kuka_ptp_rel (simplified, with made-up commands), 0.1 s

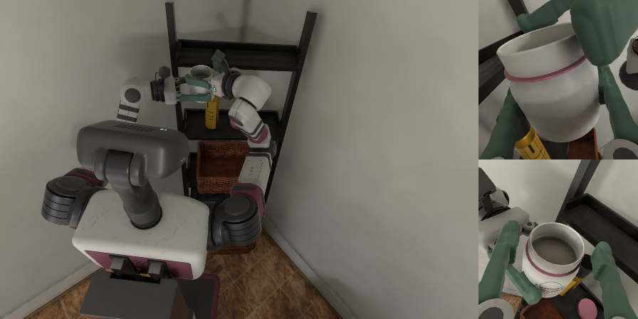R joints 69 24 132 60 -104 -149, 479 -54 1493, 62 71 -31, 75 -66 1, 88. L joints 55 11 98 -108 69 -20, 489 -51 1431, 33 -94 -3, -94 -33 3, 80. Torso joints 930. Camera -183 -171 2012, 58 -2 -81, 9 -99 10

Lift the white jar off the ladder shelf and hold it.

R: PTP_REL {A1 0.46, A2 4.52, A3 0.81, A4 3.17, A5 1.54, A6 2.82}
L: PTP_REL {A1 -0.03, A2 0.07, A3 -0.01, A4 0.09, A5 -0.03, A6 -0.03}
L: GRIP(66.0)
